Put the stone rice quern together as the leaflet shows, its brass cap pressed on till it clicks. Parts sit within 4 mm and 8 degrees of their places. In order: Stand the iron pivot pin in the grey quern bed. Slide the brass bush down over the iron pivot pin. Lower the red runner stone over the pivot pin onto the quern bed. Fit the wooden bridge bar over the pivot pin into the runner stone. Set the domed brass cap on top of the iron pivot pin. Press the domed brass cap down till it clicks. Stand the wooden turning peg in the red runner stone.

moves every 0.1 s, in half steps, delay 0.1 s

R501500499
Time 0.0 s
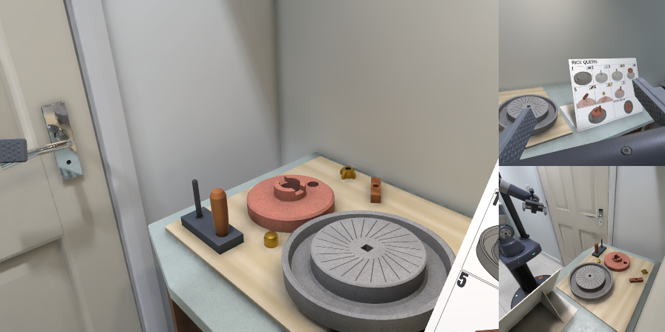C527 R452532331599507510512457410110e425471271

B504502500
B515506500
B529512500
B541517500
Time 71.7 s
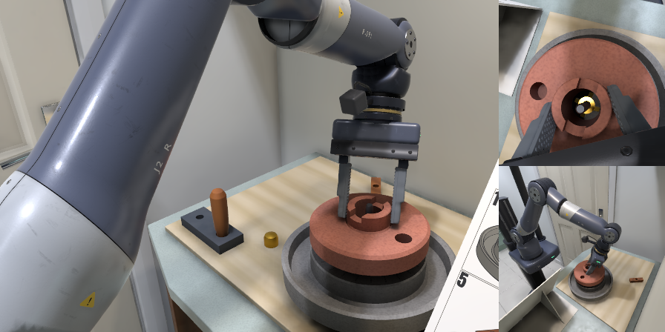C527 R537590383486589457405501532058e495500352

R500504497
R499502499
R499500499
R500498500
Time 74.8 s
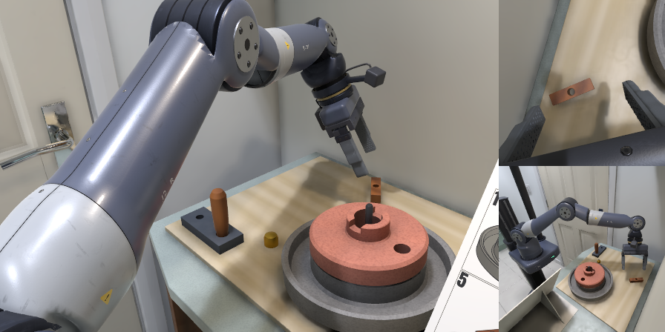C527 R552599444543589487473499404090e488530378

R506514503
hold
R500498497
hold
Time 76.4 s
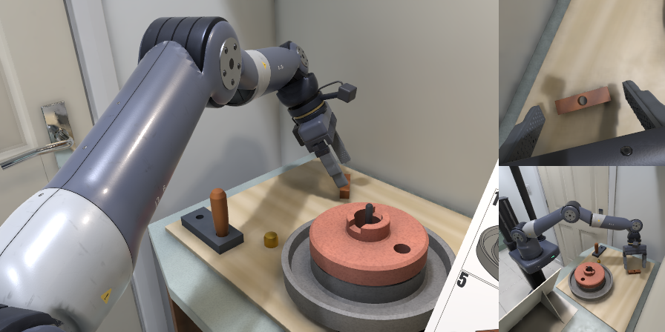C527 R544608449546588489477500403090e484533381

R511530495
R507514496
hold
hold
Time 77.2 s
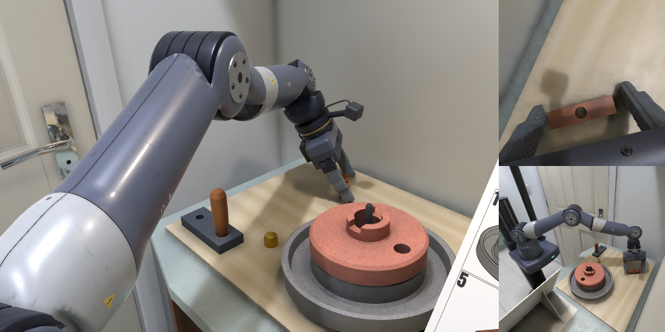C527 R546614449545589490478500402075e485536381

R500498497500500500460
R500498497500500500490
R500498497501500499490
R499498496501500499490
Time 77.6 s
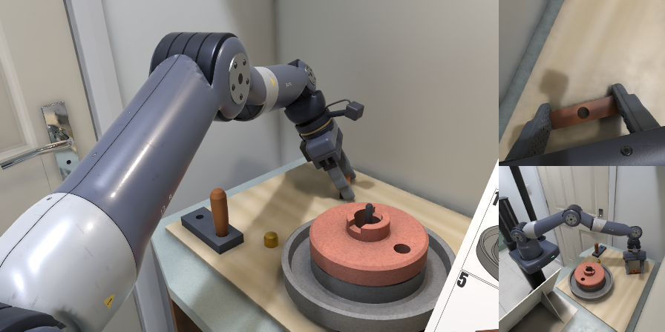C527 R546614448545588490478500402067e485535381

hold
hold
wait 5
R500498500
hold
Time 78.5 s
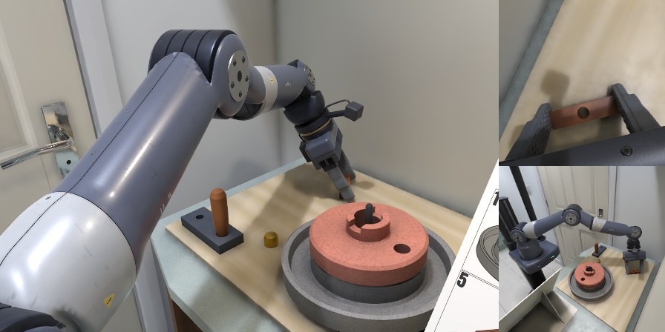C527 R545614448546588490478501402067e485535381

hold
hold
R500488494
R500474489499502501500
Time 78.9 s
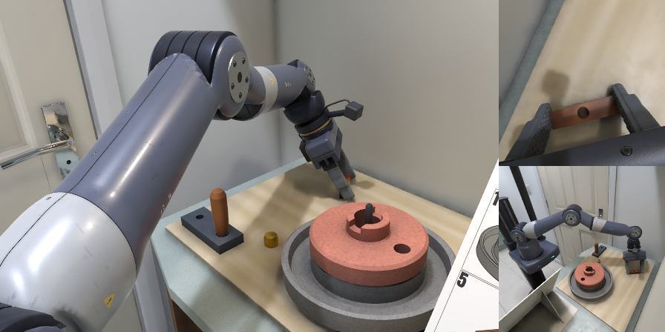C527 R546613448546588490478501402067e485535381

R498452472499508501500
R496438452500514500500
R493432435500520500500
R492434422500524500500
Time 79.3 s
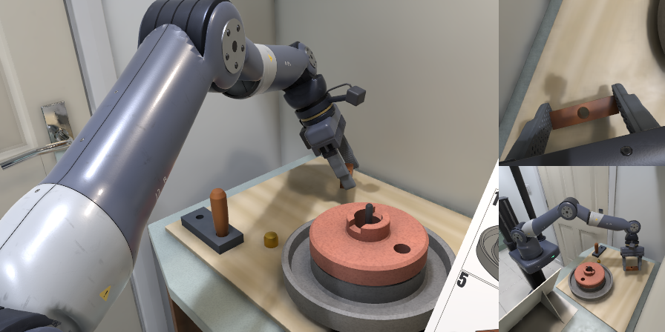C527 R545602439544588486469500405067e484521376

R492436413499528499500
R491440409497530500500
R490446408499532501500
R490450405499534501500
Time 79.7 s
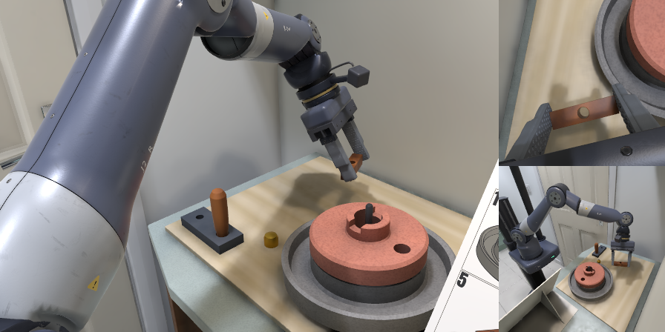C527 R543591423541588478452500412067e483509368

R490452405500534500500
R491456404500532500500
R489460401499530501500
R489468401499526501500
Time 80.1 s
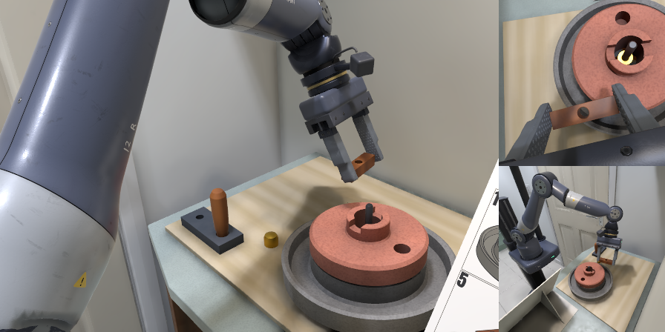C527 R541580400533589468430500428067e481493353

R491482409497522500500
R492496425499516499500
R494510450500510500500
R496516476
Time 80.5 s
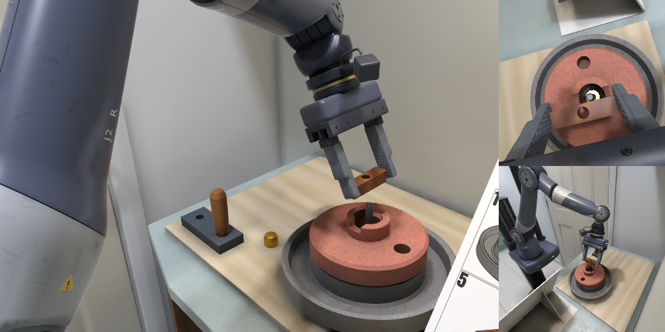C527 R539579384529588464422500438067e480487344

R499512490
hold
hold
R500498497
R503498494
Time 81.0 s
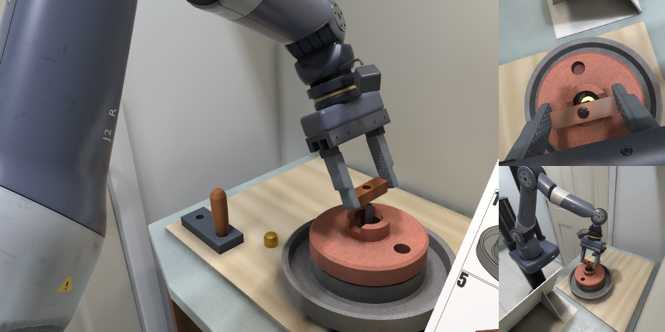C527 R539581383529588463422500438067e480487344

R506500492
R504504493
R502508496
R500510497
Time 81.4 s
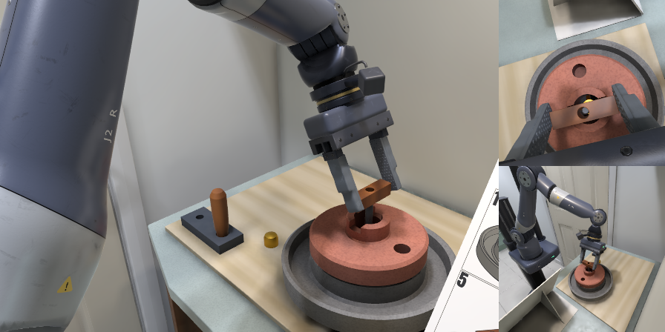C527 R540582383529588464422500438067e480487344

R499510496
R499510496
R500510497
R500510500
